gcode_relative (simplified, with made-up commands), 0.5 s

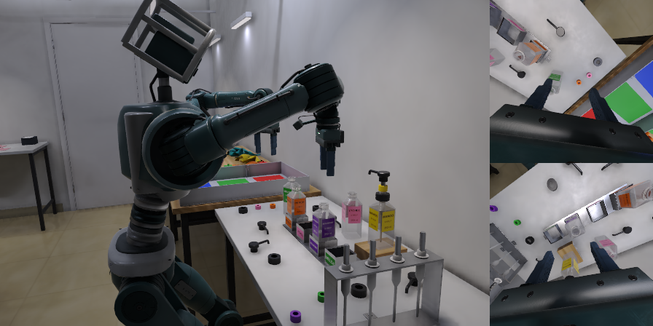R 477 -67 274, 0 0 -100, 25 97 0, 70. L 408 299 274, 1 0 -100, -47 88 0, 70. Base. Camera -23 -1008 524, 25 95 -21, 96 -26 -4

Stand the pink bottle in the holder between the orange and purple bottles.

M100 (base) 104.3 2.1 0.1
